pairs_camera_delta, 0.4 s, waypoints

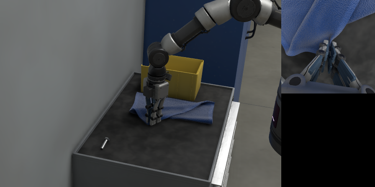R 49 91 1743, -4 88 47, 67 38 -64, 6. Camera 918, 4 -88 -47

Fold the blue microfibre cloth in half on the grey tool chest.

position x=-2 y=+1 z=+4 rotation rx=+0.0 ry=+0.0 rz=-0.1 grip=-6
